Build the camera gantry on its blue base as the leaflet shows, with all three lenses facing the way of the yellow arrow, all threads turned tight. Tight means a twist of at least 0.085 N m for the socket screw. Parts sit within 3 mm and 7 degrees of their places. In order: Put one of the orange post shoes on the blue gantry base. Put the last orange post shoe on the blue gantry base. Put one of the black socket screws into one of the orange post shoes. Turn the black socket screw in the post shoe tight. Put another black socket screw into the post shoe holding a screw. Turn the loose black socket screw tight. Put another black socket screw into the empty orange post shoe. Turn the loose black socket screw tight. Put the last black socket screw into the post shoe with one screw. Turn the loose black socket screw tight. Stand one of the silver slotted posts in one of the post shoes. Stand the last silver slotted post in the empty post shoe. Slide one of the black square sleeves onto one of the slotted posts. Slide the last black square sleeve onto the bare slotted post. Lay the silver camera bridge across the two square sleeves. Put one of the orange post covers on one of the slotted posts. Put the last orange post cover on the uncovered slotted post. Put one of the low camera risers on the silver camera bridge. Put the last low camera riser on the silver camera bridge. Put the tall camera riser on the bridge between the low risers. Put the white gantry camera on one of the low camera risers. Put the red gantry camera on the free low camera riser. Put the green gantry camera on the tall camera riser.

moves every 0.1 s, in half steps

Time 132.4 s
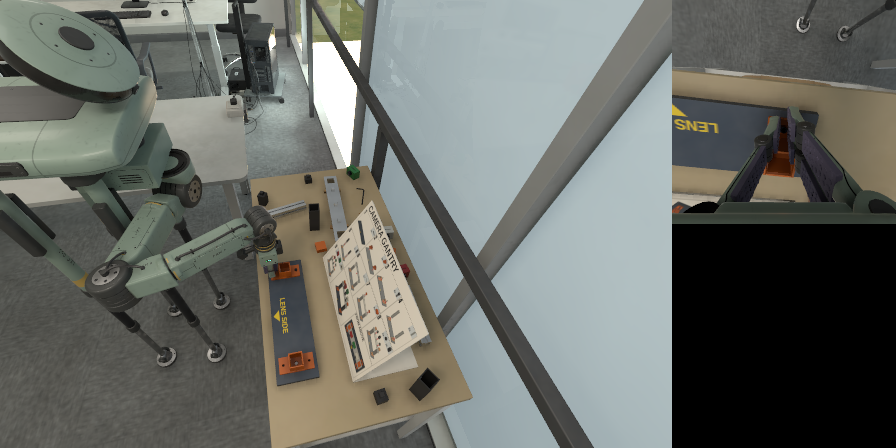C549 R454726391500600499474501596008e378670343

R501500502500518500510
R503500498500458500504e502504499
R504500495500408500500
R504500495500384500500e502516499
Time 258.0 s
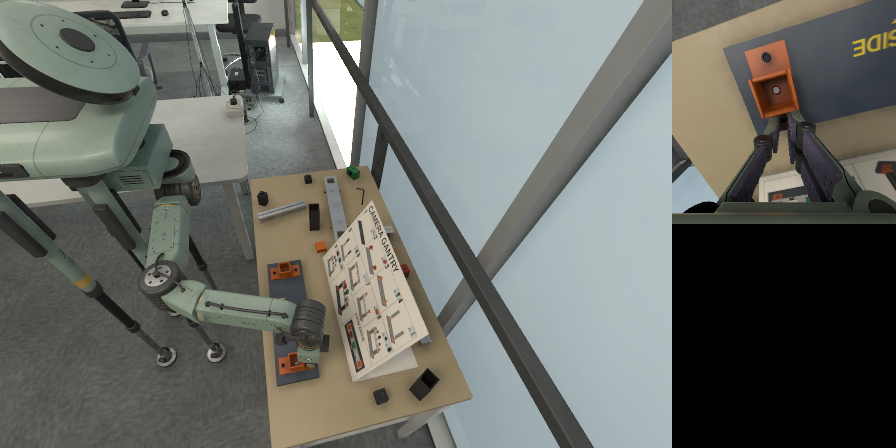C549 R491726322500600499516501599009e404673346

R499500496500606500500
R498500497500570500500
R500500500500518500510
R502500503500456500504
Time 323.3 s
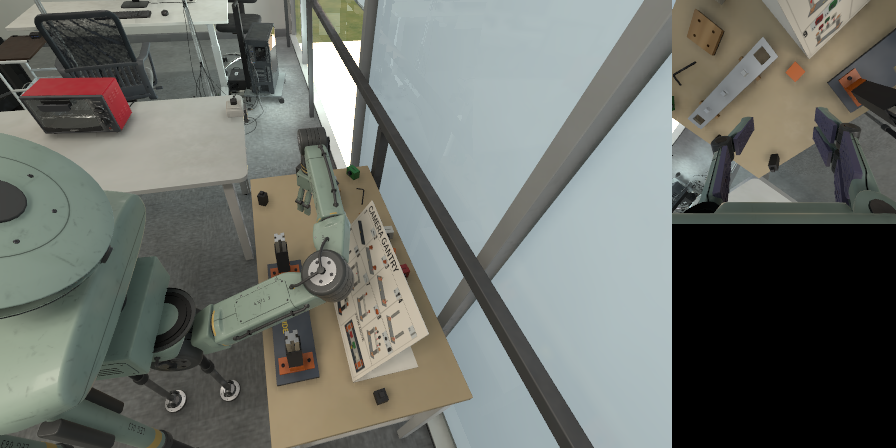C549 R488683433497599512444508418076e501644338

R553552590510558508500e495528555
R555554589510558510500e491532557
R555562589510556510500e489536564
R552568588509554509500e486540564
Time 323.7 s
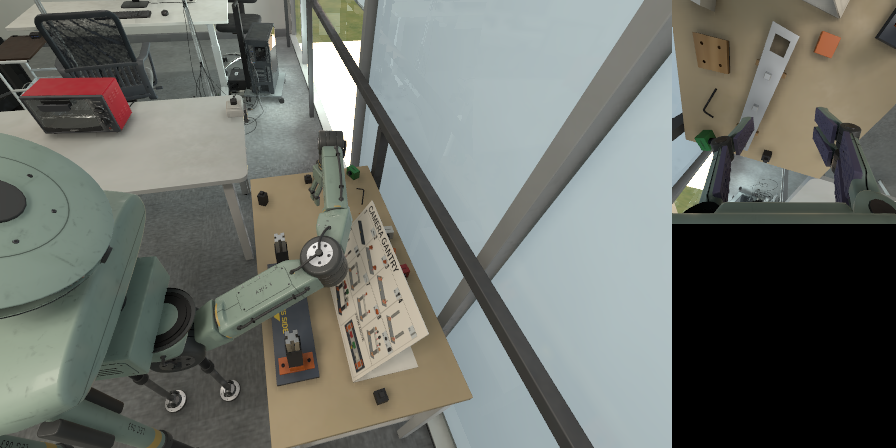C549 R499695452496598519414506449076e499651352

R546576580509550509500e485548562
R542586571509546509500e486552554
R530586547507534507500e494548533
R516576526503526505500e499538513
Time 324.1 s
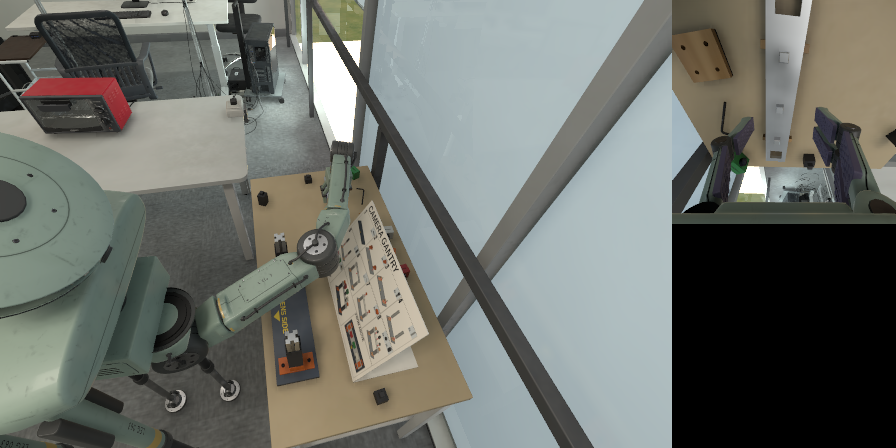C549 R507710466495597524403501477076e495661363

R507544510504514502500
R502516503
hold
R500502500
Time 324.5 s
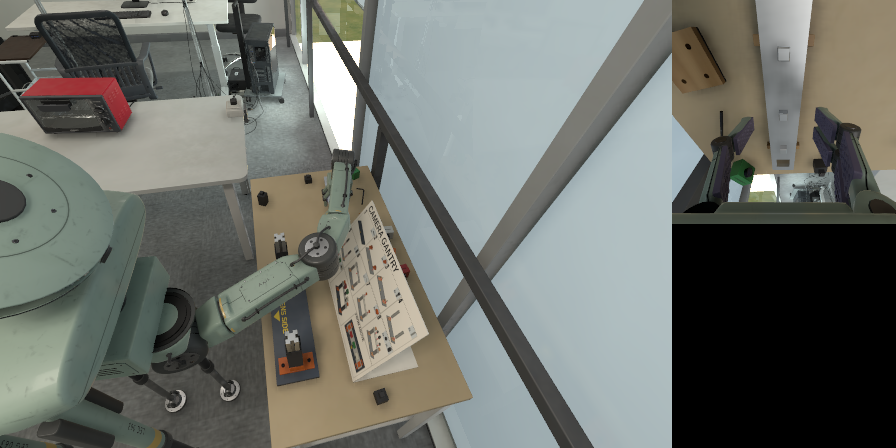C549 R508717468496596526401500485076e496664363

hold
hold
R498520504
R497540510499500498500
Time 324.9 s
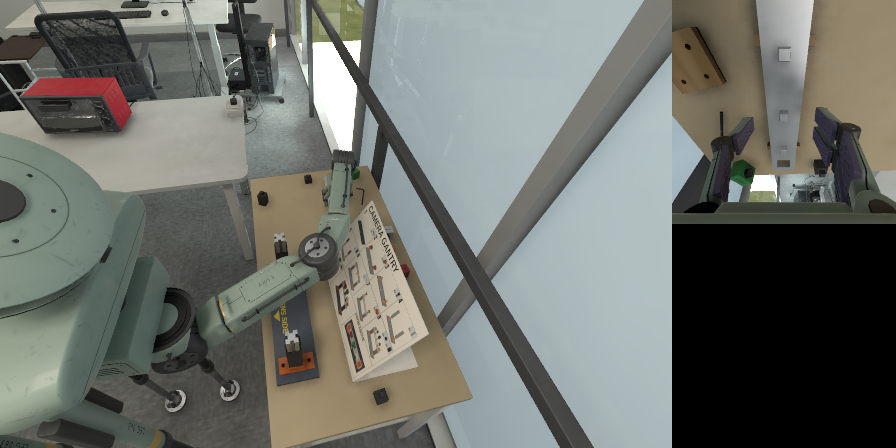C549 R508719468496596526401500485076e496665363

R498548511
R500540510
R499532508
R499526508500500500469
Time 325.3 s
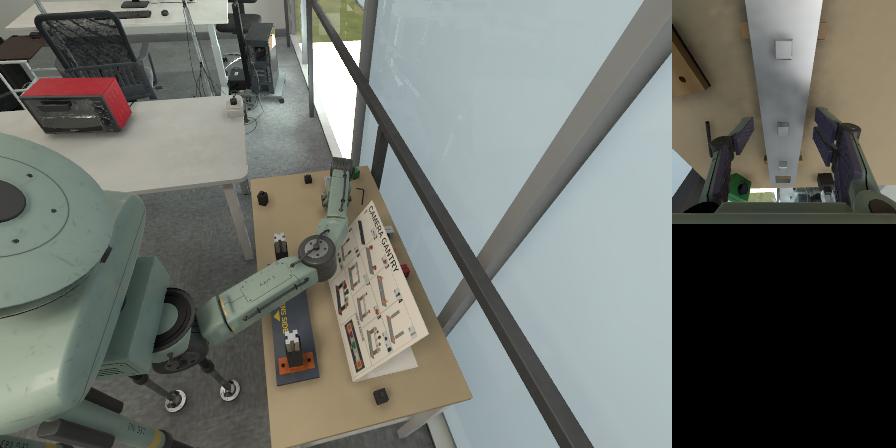C549 R508728471496597526401500485076e495670366

R501514504
R500506500
hold
hold
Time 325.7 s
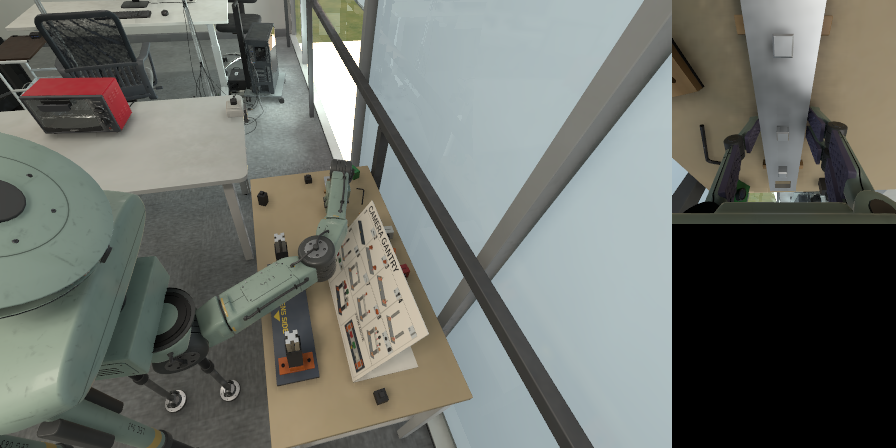C549 R508730471496597526401500485054e494671367

R500500500
hold
hold
R500496500
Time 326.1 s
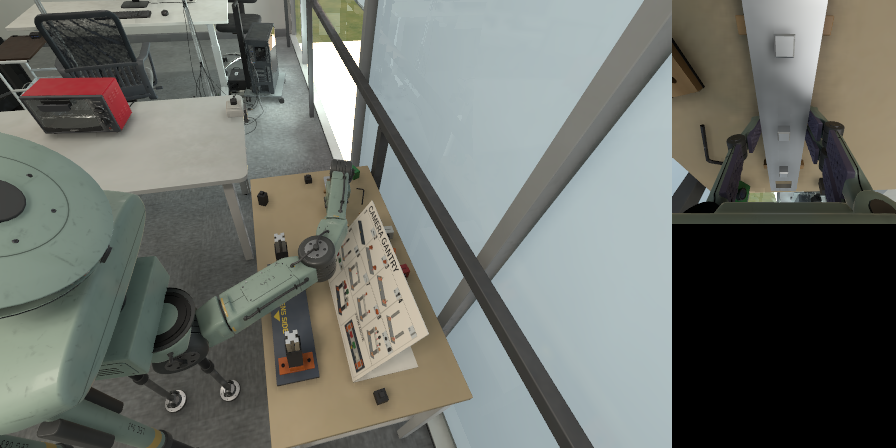C549 R508730471496597526401500485054e494671367

R500474500e498480501
R500444500e496466501
R499404498e493452505
R498376497e488440504
